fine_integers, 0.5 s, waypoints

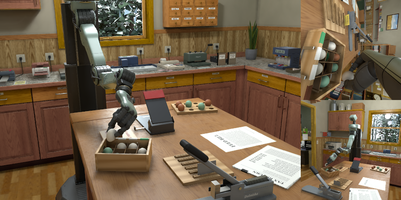R 866 -26 142, 25 -68 -69, 94 35 0, 18, tips 20 30 149, 20 80 151, 8 54 76, -14 52 68. Base. Camera 1932 -252 574, -91 32 -27, 34 94 -2
86554,-2625,14185,13732,19863,-5922,1754,2003,3007,14875,2015,7972,15050,834,5372,7598,-1384,5158,6766,0,0,0

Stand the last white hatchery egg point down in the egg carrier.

87399,-5569,12387,13661,19586,-6091,243,2234,5015,14370,2319,5980,14502,835,5354,7627,-1379,5076,6817,1,-1,3
